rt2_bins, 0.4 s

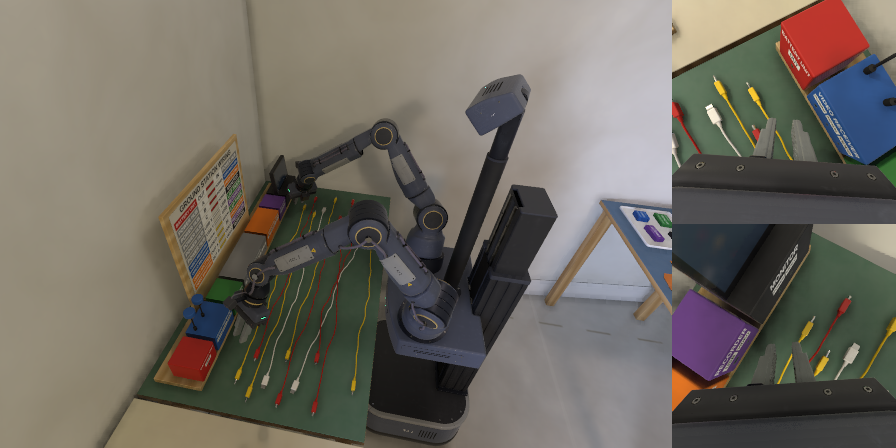R 590 -319 82, 28 -35 -89, -81 -59 -2, 20. L 587 341 83, 27 36 -89, 82 -57 2, 20. Base. Camera 252 860 988, 11 -76 -65, -98 -18 4

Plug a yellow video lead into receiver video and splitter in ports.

0 124 108 120 130 130 74 209 123 158 120 126 131 182 209 128 128 128
